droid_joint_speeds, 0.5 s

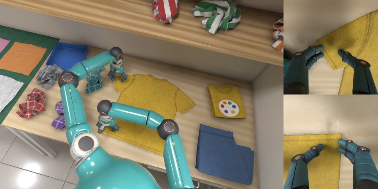R joints 135 -6 -76 73 98 -87 4, 280 267 803, -3 0 -100, -24 97 1, 37, tips 0 -28 145, 12 26 146, -12 26 146. L joints 111 84 -79 77 -80 86 -59, 586 422 805, 0 0 -100, 22 -98 0, 37, tips 0 27 145, 12 -26 147, -12 -26 147. Torso joints 311. Base. Camera -13 -64 1842, 48 24 -84, 53 -85 6

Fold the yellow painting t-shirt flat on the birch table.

[-0.02, -0.01, -0.02, 0.01, -0.02, 0.02, 0.01, 0.71, 0.000, 0.000, 0.000, 0.000, 0.000, 0.000, 0.000, 0.000, 0.000, -0.02, -0.01, 0.00, 0.00, 0.00, -0.03, 0.00, 0.71, 0.000, 0.000, 0.000, 0.000, 0.000, 0.000, 0.000, 0.000, 0.000, 0.000, 0.000, 0.000, 0.000]
